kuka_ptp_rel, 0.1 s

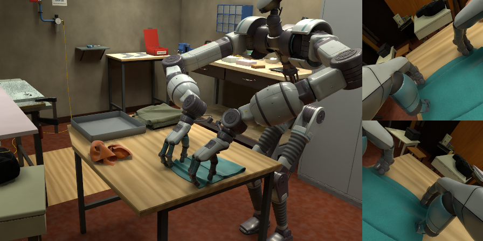R joints 99 20 -95 91 33 -67 79, 769 103 742, 1 0 -100, 99 12 1, 49, tips 22 26 152, 30 93 154, 6 97 154. L joints 115 55 -119 102 38 -42 77, 763 292 742, 1 -1 -100, -100 2 -1, 46, tips 22 -27 152, 30 -92 154, 6 -96 153. Torso joints 421. Base. Camera 1522 1250 1372, -53 -79 -31, -83 55 3

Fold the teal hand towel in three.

R: PTP_REL {A1 -0.05, A2 0.15, A3 -0.01, A4 0.36, A5 -0.14, A6 -0.16, A7 0.16}
R: GRIP(7.8)
R: SET_thumb({thumb_x 0.5, thumb_y 3.7, thumb_z -1.5})
R: SET_index({index_x 0.5, index_y -3.2, index_z -0.9})
R: SET_middle({middle_x 0.0, middle_y -3.1, middle_z -0.3})
L: PTP_REL {A1 -0.07, A2 0.07, A3 0.06, A4 0.22, A5 -0.21, A6 -0.15, A7 0.16}
L: GRIP(6.7)
L: SET_thumb({thumb_x -0.3, thumb_y -3.3, thumb_z -0.7})
L: SET_index({index_x 0.0, index_y 3.4, index_z -0.7})
L: SET_middle({middle_x 0.0, middle_y 3.0, middle_z -0.5})
